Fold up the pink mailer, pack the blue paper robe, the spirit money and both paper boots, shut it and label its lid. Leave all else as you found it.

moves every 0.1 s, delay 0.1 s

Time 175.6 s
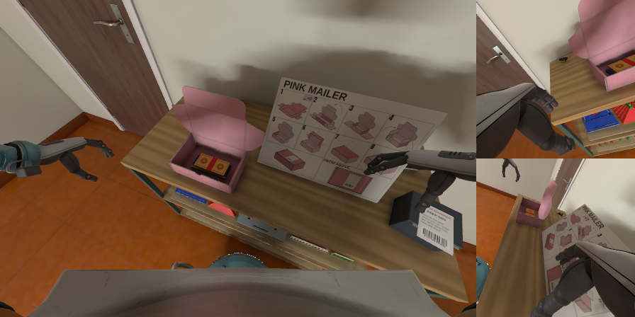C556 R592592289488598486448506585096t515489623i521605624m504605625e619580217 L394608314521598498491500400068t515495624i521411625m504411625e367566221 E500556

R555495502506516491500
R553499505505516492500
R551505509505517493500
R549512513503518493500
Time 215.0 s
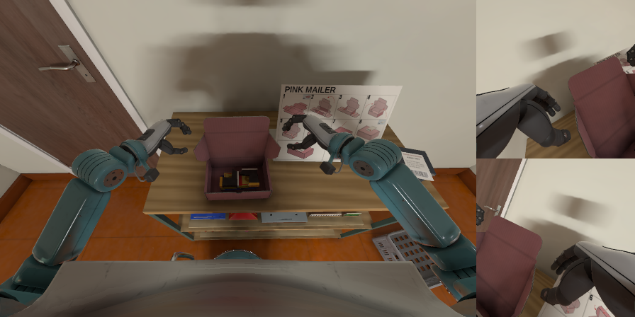C556 R537600336451580535485453587040t515519625i521574625m504574625e605597242 L456600332546580539492547412040t515481625i521426625m504426625e399605236 E500556

R504508508488503510500 L495508507490496489500e502501505
R504511510488500512500 L495511510489500488500e496497509
R504513511487497513500 L495513511488503487500
R504513511487496513500 L495513511488504486500
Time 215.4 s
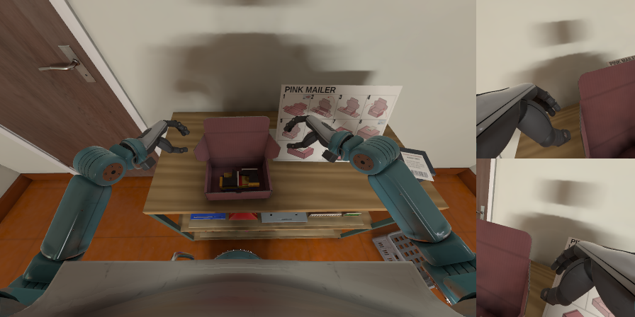C556 R539604339439576523497469595040t515519625i521574625m504574625e604597245 L454604335559576528505531405040t515481625i521426625m504426625e399605239 E500556

R499515510487496513500 L500515510488504486500
R489517508487497513500 L510517508489503485500
R481516502490498511500 L519515504491502487500
R477511495493499508500 L524511497494501492500
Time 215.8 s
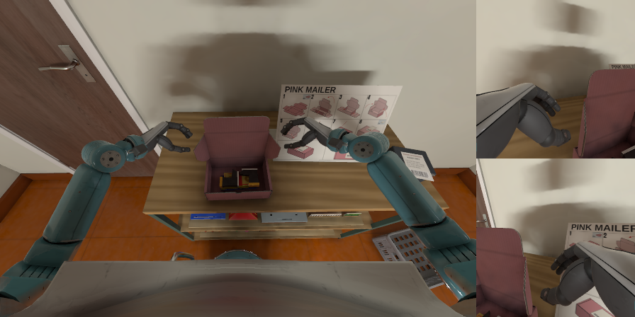C556 R537609342426567507496485599040t515519625i521574625m504574625e604596250 L456609338573567514505515401040t515481625i521426625m504426625e399604242 E500556

R474506490 L526506492497501496500
R473502489499500501500 L528502492
R478500492 L522500495
R489500497t501500500 L512500498
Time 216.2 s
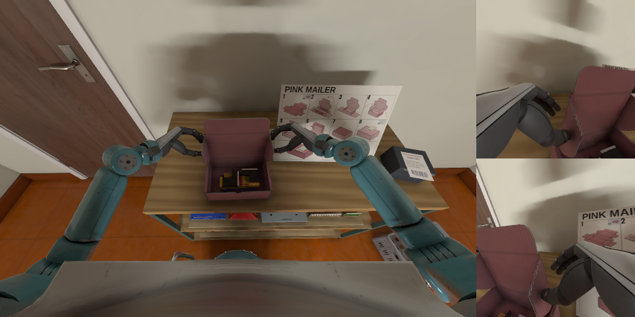C556 R525612338421561502496491600040t514519624i521574625m504574625e597601250 L468612336579561509504509400040t514481624i521426625m504426625e407608243 E500556

Rt502500500 L503500499t502500500
hold
Rt503500500 L500500500
R499500500t502503500i500498500m500497500 L501500500t502497500i500503500m500502500
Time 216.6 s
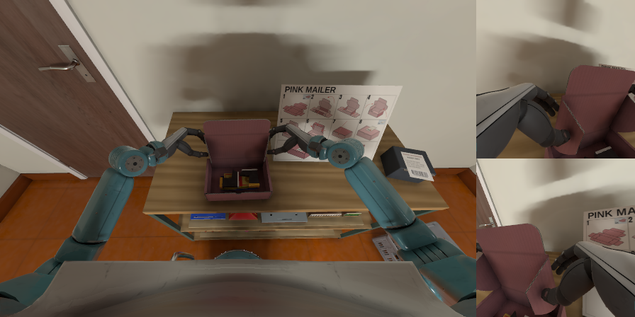C556 R524612338421562502496491600040t514520624i521574625m504574625e597601250 L470612335579561509504509400040t514480624i521426625m504426625e407608242 E500556

R495500500t501505500i500496500m500495500 L504501501t501495500i500505500m500505500
R491501501i500496500m500495500 L508501502t501495500i500505500
R490501501t501504500i500496500m500495500 L510501502t501495500i500505500m500505500
R490502501t501504500i500496500m500495500 L511502502t501496500i500505500m500505500
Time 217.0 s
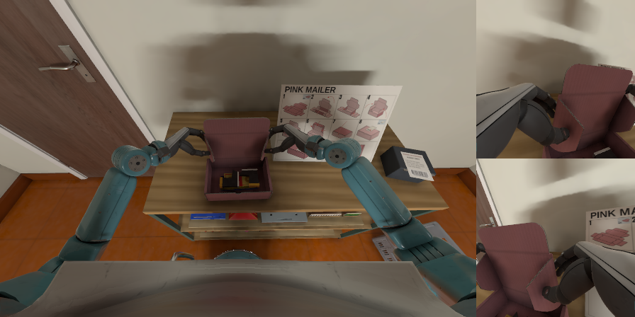C556 R521612338421562502496491600031t514524624i521570625m504570625e595602250 L472612336579561509504509400031t515476624i521431625m504430625e408608243 E500556

R490501502t501499500i500496500m500495500 L510501503t501501500i500505500m500505500
R490501503i500496500m500495500 L509501504i500501500m500505500
R491501503i500496500m500495500 L509500504i500499500m500505500
R492500503i500496500m500501500 L508500503t501500500m500505500
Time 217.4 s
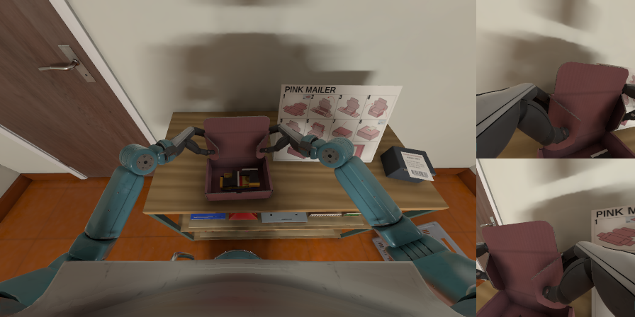C556 R518613339421562502496491600026t514523624i521565625m504564625e592603252 L476613337579561508504509400026t514477624i521434626m504436625e411609245 E500556

R493500503i500496500 L507500503t501498500i500501500m499500500
R494500503i500495500 L505501503t502485497i499510498m500502499
R496501502t502507499i500497499m500497499 L504501502t503473492i499517495m500506497
R498502501t503520495i500490496m500492497 L502501502t504468488i499520492m501511495
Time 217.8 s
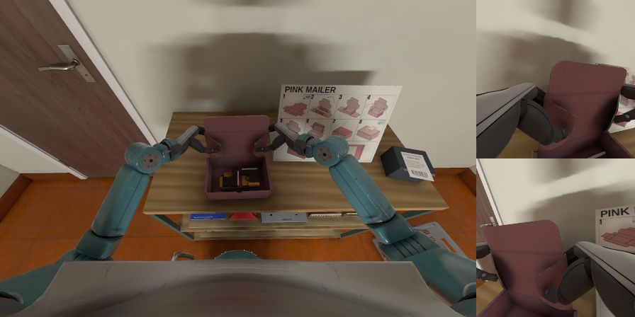C556 R515613340421561502496491600025t514523624i521561625m504564625e590604254 L478613338579561509504509400012t515467623i521440624m504440624e414610246 E500556

R499502501t504532490i499484493m500489496 L501501501t502480493i499515494m500507497
Rt503529489i499482492m500491496 L500501501t500490497i499512496m500504499
Rt500513496i499487495m500494499 Lm500505499
R500501501t500509497 L500502500t501488496i500513495m500506498
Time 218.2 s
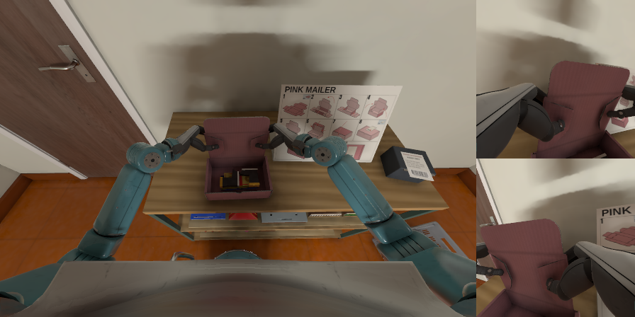C556 R515613340421561503496491600003t516538622i521556623m504555623e589604254 L479613339579561509504509401003t515462622i520444624m504444623e414610247 E500556

Rt500510496i499487495 Lt501484494i500514494m500507498
Rt500514495i499486495m501495498 Lt501481492i500516493m500507497
Rt501518493i500484494m501494498 Lt502478490i499518492m501508496
Rt501521491i500483492m500493497 Li498517492
Rt501523490i499482491 Lt501476490i497518492m501509496
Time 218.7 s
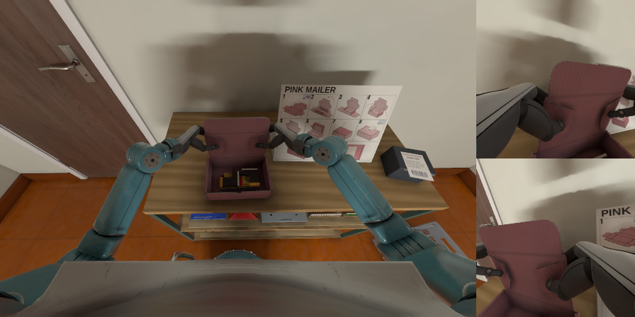C556 R515613341421561503496491600002t516536622i523554624m505554623e589604254 L478613339579561509504509401002t516462622i523445624m504446623e414610247 E500556

Rt501525489i496481491m500491496
hold
R500502499t501513496i501490496m501496498 L500502500t501487496i503510496m500505498
R501501499t501500500i502499500m500500499 L499502499t500500499i501500500m500500499
R503500498t501499500i502501500m500501500 L498501498t500501500i500499500m500499500
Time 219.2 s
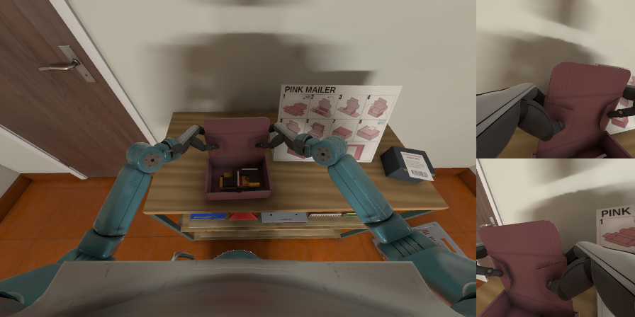C556 R515613340421561503496491600003t515536622i520554624m504554623e589604254 L478613339579561509504509401003t515463623i518445624m504445624e414610247 E500556

R505500497t501499500i501502500m500502500 L496500497t500501500i499498500m500498500
R508499496t500498499i501502499 L493500496t500501500i499498500m500498500
R511499496t500498499i501502499m500502499 L491499495t500501499i499498499m500498499
R515499496t500491500i501511500m500511500 L486499495t500509500i500490500m500489500
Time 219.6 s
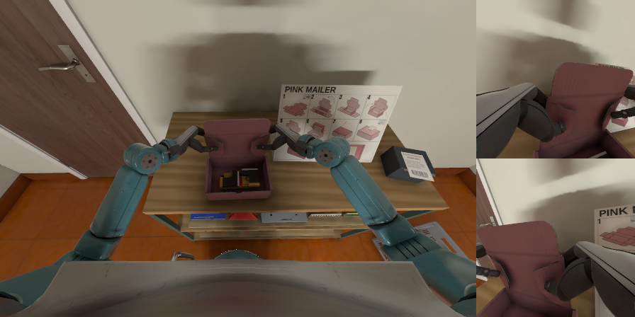C556 R517613339421562502496491600010t516532623i521558624m504557624e592603252 L476613337579561509504509400010t515467623i517441624m504442625e412609245 E500556

R521499497t499483501i500519500m500519500 L480499496t500516501i502482500m500483500
R528499497t499476501i500526500m500524500 L473497496t500517501i502485501m500488501
R534501496499500498500t500480501i499520500m500520501 L465494498499500502500t500509501i503493501m500493501
R529505489497500493500t500487501i499513501m500514501 L468481502499500506500t500501501m500498501
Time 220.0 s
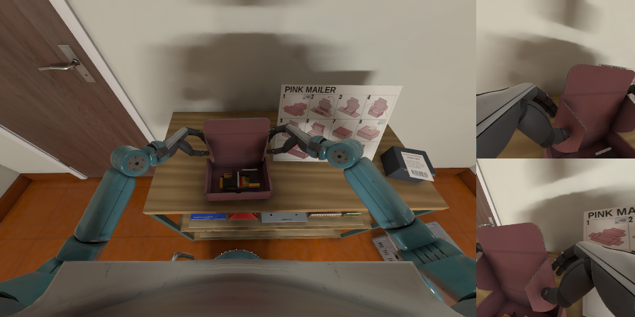C556 R525612338421562503496491600045t515516624i522576625m504575624e598601249 L469612336579561509504509401039t515480624i518426624m504427625e406608242 E500556

R515509479495500487500t500496501 L480463507498499511500t500497500i502501500
R504513472493500483500t500499500 L497451509499499512500i501501500
R501514471493500481500 L512450507501499509500
R495519477494500484500 L515462504502499505500
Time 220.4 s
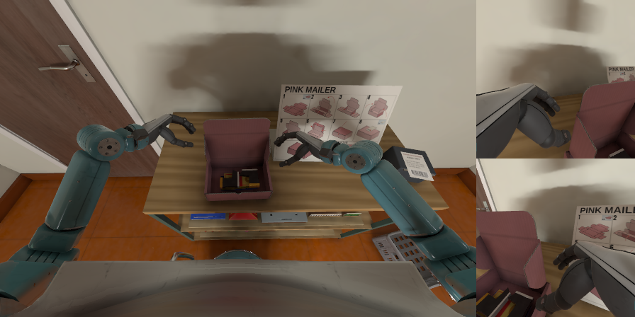C556 R533616330432574498496498600070t515504625i521590626m504589625e605597245 L460599338570571508504508400041t515481624i521426625m504425626e399601251 E500556

R484526489496500490500 L509481502502500502500
R481525497498500495500
R489513500 L500501500
hold
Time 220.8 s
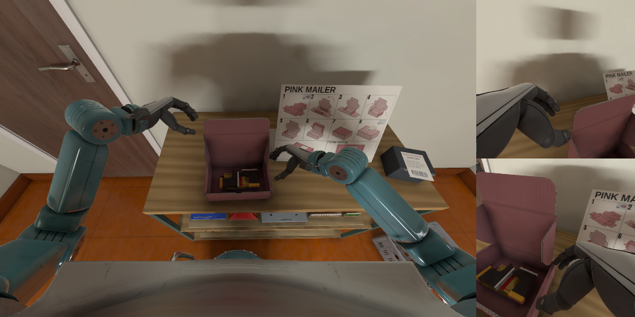C556 R529626323445584494496505600070t515504624i521590626m504589625e600600245 L464589339566574511504510401040t515481624i521426625m504425626e400599260 E500556

hold
hold
R499507500 L521501500500500502500t500498500i500502500m500503499
R498514499 L542501500500499504500t500496500i500504500m500506499
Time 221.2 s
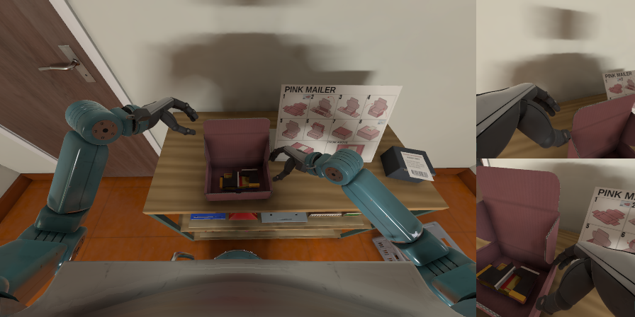C556 R529627323446584494496505600070t515504624i521590626m504589625e600601245 L464589339566574511504510401040t515481624i521426625m504426626e402600261 E500556

R498514498 L547500500500499508500i500504500m500505500
R498511499 L540499500501499512500t500497500i500504500m500504500
R498508499 L533498500502498515500t500497500i500504500m500504500
R499509499 L530499500502498516500t500497500i500504500m500505500
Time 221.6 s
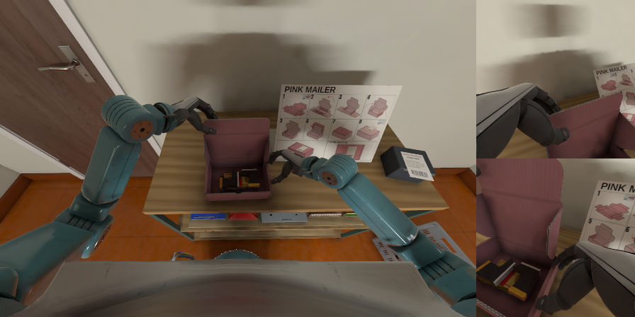C556 R528632323446584494496505600070t515504624i521589626m504589625e598602244 L480590339558581512504511401032t515477624i521430625m504431625e412600269 E500556

R499509499 L528500501502498516500t500497500i500504500m500504500
L527501502502498515500t500497500i500504500m500504500e525487525
L527502501503498514500t500497500i500504500m500504500e520483525
L527503501503498512500t500496500i500504500m500504500e517481524
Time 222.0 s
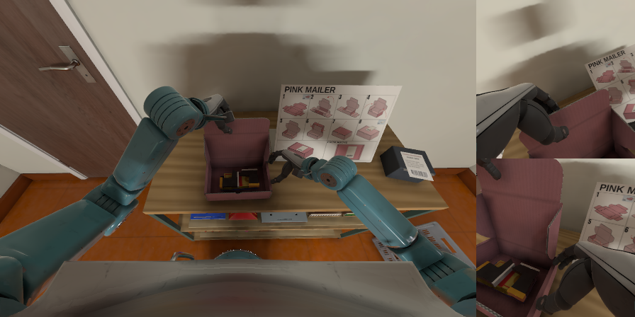C556 R528632324445584496497502600069t515504624i522588625m504589625e598602243 L493590339535592517504516401022t515473624i521436625m504437625e426594283 E500556

Ri498502500 L525503501503498510500t500496500i500504500m500504500e517482520
L522503501503498508500t500496500i500505500m500505500e517487514
Ri498503500 L514502501503499505500t500496500i500505500m500505500
L507501501503500502500t500496500i500505500m500505500
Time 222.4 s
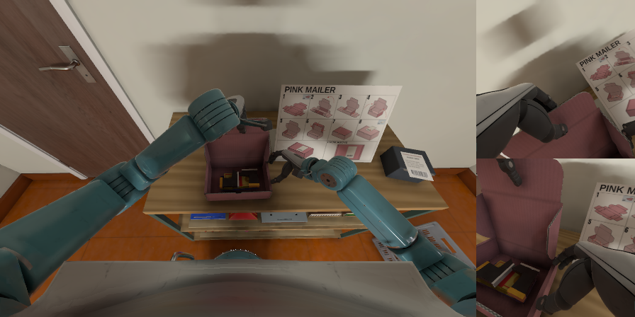C556 R528632324445584496497502600069t515504624i522588625m504589625e598602243 L503591339521595522504522402012t516469624i521441625m504443625e433588290 E500556

Ri498503500 L501501501t500496500i500505500m500505500
L500501501501500500500t500496500i500505500m500505500
Ri498504500 Lt499496500i500505500
Lt499496500
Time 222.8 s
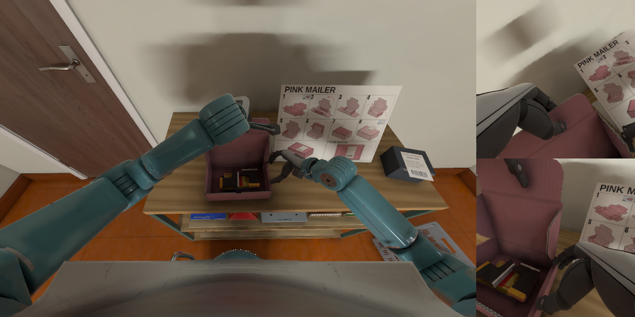C556 R528632324445583496497502600069t515504624i521588625m504589625e598602243 L504591340520595525504524403002t516464624i521447626m504448626e433589289 E500556

Lt500495498i500505498m500502499
R499509499 Lt502483493i499512494m500506496
Lt504472486i498519490m501510494
L500501502t504469485i498520489m501511494
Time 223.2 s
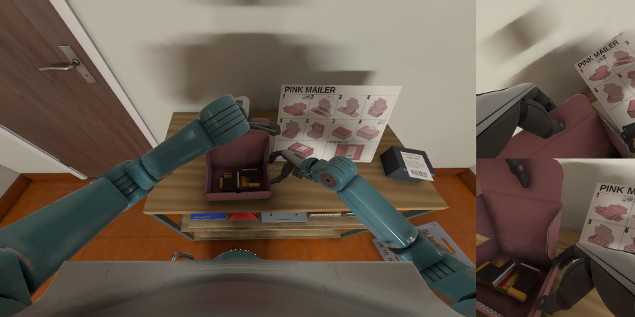C556 R528632324445583496497502600069t515504624i521588625m504589625e598602243 L504591340520595525504524403000t515463624i521449625m504449625e433589289 E500556

Ri498505499
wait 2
Ri498505500
hold
L500501500504500500500
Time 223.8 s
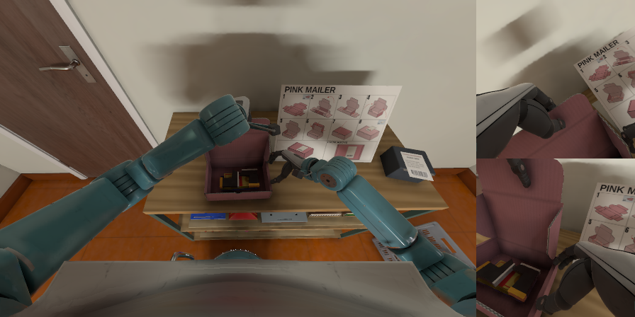C556 R528632324445583496496502600070t515504624i521589625m504589625e598602243 L504592340520595525504524403000t515461623i521450625m503450625e433589289 E500556

L500502498511500501500
L500502496517500501500
L500503496519500501500
Ri499505500 L500503495519500501500
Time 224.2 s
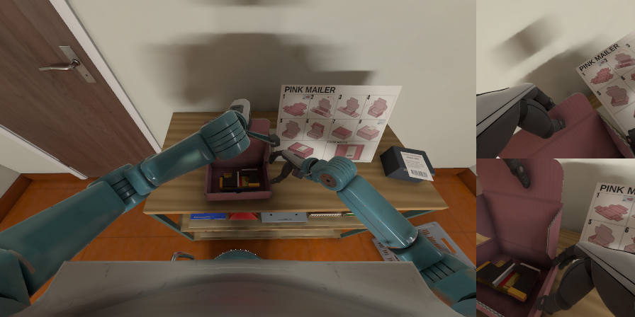C556 R528632324445583496496502600070t515504624i521589625m504589625e598602243 L504592339519591538504538408000t516461623i521449625m503450625e431591287 E500556

L500504495519500501500
L500505495519500500500e489507491
L500505495519500500500e490506492
L500506495519500501500e491506491
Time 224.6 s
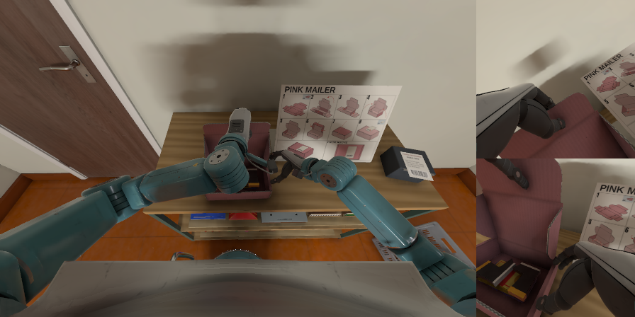C556 R528632324445583496496502600070t515504624i521589625m504589625e598602243 L504592337518577561504562421000t516461623i521449625m503450625e426594283 E500556

Ri498503500 L501507495519500501500e493506490
Ri498502501 L501508495519500501500t504471486i498521489m502512493e495506491
Ri498501501 L501509496520500501500e496506493
Ri498500500 L501509497520500501500
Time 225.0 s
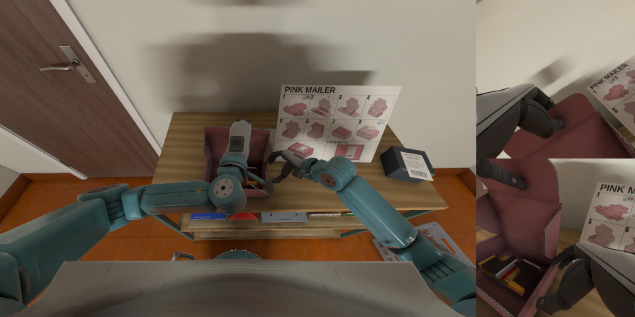C556 R528632324445583496496502600071t515504624i521592625m504589625e598602243 L504593335518558580503581441000t515461623i521449625m505449625e423597280 E500556

R499508499i498500500 L501510497519500502500
Ri498499500 L501512498519500502500
L501514498519500501500
Ri498498500 L502517498517500501500t504472486m497513492
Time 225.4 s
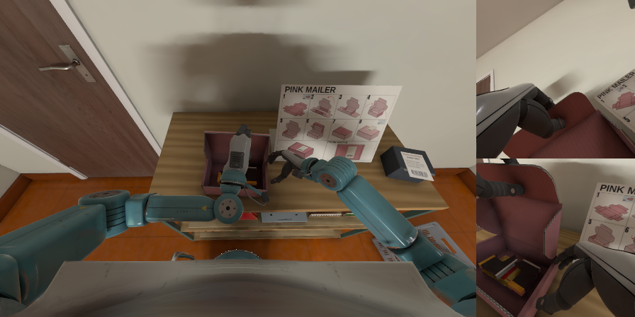C556 R528632324445584496497502600071t515504624i521592626m504589625e598602243 L504595333517530594502595470000t516460623i521449625m508449625e423599277 E500556

L502520499515500501500
Ri498497500 L502522502511500501500
L502524505506500501500t506474488e511502500
Ri498496500 L501522505502500501500
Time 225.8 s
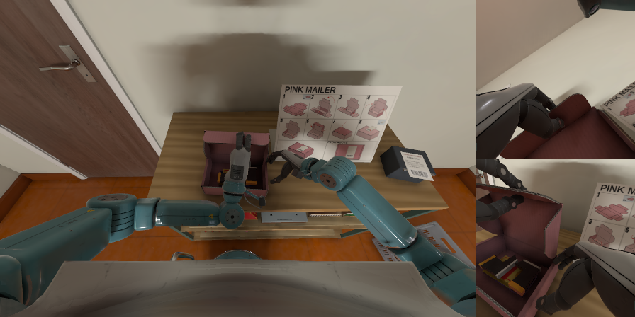C556 R528632324445584496497502600071t515504624i521592626m504589625e598602243 L504599332517510598501599489000t514459623i520448625m501447626e426600276 E500556

Ri498495500 L501519503t505472485m504513493
L501518502
Ri498494500
Ri498493500
